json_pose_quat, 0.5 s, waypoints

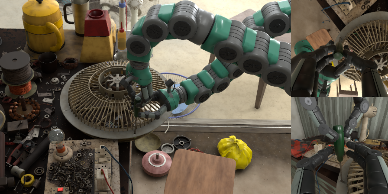R 788 242 177, 64 77 3, 76 -64 3, 31, tips 0 -25 145, 12 23 147, -12 23 147. L 792 245 221, 3 2 -100, 93 -36 2, 12, tips 0 15 145, 12 -15 146, -12 -14 146. Camera 435 1195 1163, 24 -70 -67, -94 -35 3
{"right": {"position": [0.788, 0.242, 0.177], "rotation": [0.293, -0.626, -0.304, -0.655], "gripper": 0.031, "thumb": [0.000, -0.025, 0.145], "index": [0.012, 0.023, 0.147], "middle": [-0.012, 0.023, 0.147]}, "left": {"position": [0.792, 0.245, 0.221], "rotation": [0.001, 0.823, 0.567, 0.015], "gripper": 0.012, "thumb": [0.000, 0.015, 0.145], "index": [0.012, -0.015, 0.146], "middle": [-0.012, -0.014, 0.146]}}

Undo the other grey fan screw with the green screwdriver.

{"right": {"position": [0.788, 0.241, 0.177], "rotation": [0.294, -0.629, -0.306, -0.651], "gripper": 0.028, "thumb": [0.000, -0.023, 0.145], "index": [0.012, 0.020, 0.147], "middle": [-0.012, 0.020, 0.147]}, "left": {"position": [0.791, 0.245, 0.221], "rotation": [0.007, 0.762, 0.647, 0.011], "gripper": 0.000, "thumb": [0.000, -0.010, 0.133], "index": [0.012, 0.008, 0.135], "middle": [-0.012, 0.008, 0.135]}}
